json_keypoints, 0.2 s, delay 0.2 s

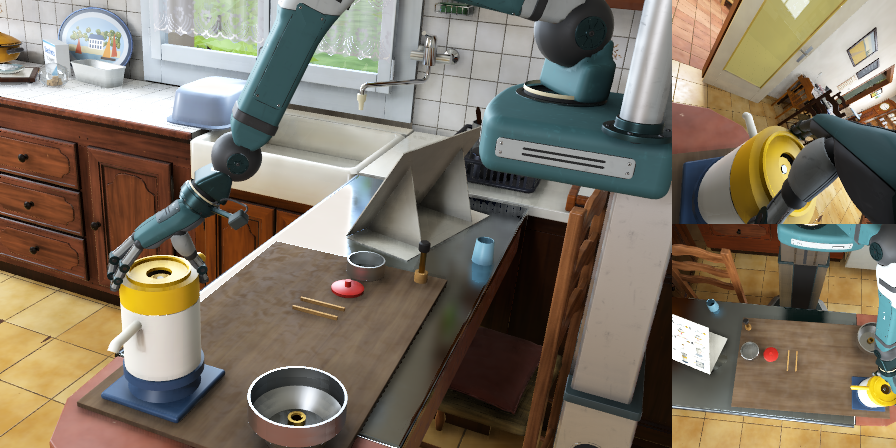R 577 358 215, 10 -6 -99, 75 66 4, 96, tips 15 -21 118, 22 114 120, 4 112 123. Camera -49 1162 750, 35 -85 -39, -91 -40 6
{"arm": {"points": [564.9, 364.2, 334.4, 533.2, 319.1, 213.0, 620.0, 395.9, 217.3], "thumb": [15.2, -20.8, 118.4], "index": [21.6, 113.8, 120.1], "middle": [4.5, 112.4, 122.9]}}

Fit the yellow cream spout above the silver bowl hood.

{"arm": {"points": [564.2, 364.7, 333.2, 532.2, 319.2, 212.1, 619.2, 395.9, 215.8], "thumb": [14.3, -23.6, 116.2], "index": [21.4, 117.4, 117.9], "middle": [4.1, 115.9, 120.9]}}
